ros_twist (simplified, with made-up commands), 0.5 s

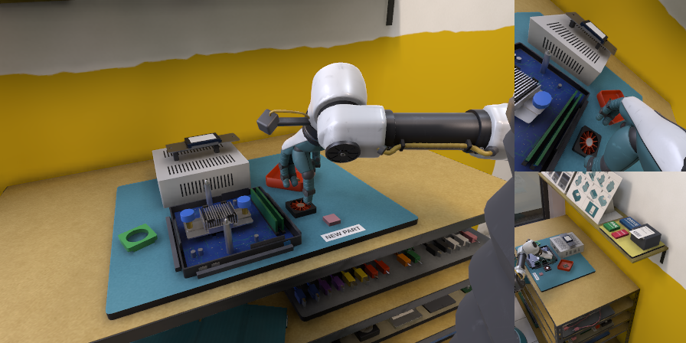R 325 -422 61, 0 0 -100, 57 -82 0, 59, tips 14 10 124, 24 84 125, 6 83 125, -10 41 65, -21 39 59. Base. Camera 234 118 356, 28 -86 -42, -96 -27 -7

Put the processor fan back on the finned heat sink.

twist: {linear: {x: -0.004, y: -0.002, z: -0.003}, angular: {x: 0.00, y: 0.00, z: 0.01}}
gripper: {position: 0.059}
thumb: {thumb_x: 0.000, thumb_y: 0.000, thumb_z: 0.000}
index: {index_x: 0.000, index_y: 0.000, index_z: 0.000}
middle: {middle_x: 0.000, middle_y: 0.000, middle_z: 0.000}
ring: {ring_x: 0.000, ring_y: 0.000, ring_z: 0.000}
little: {little_x: 0.000, little_y: 0.000, little_z: 0.000}
cmd_vel: {linear: {x: 0.000, y: 0.000}, angular: {z: 0.000}}
